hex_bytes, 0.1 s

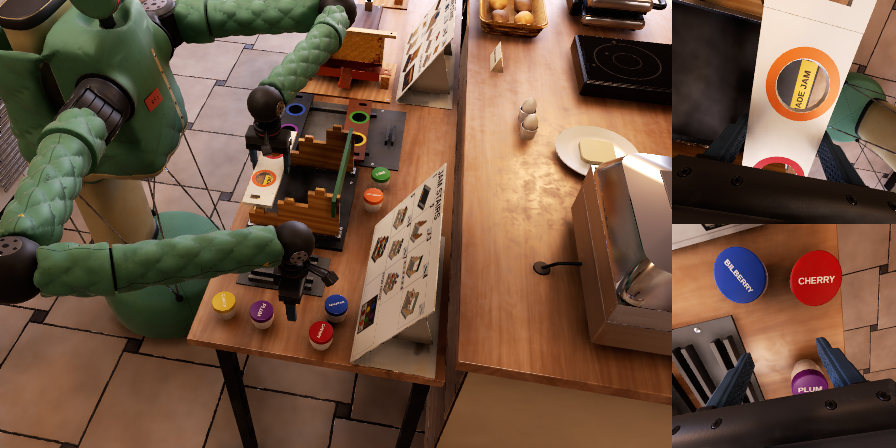R -70 1076 714, 0 100 0, -17 0 -99, 75. L -155 1034 1116, 0 100 0, -98 0 18, 76. Base. Camera 1150, 2 75 66, 100 -2 0

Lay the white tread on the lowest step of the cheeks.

8007F87FA80080080050C7F87FE81780080080065A800800800
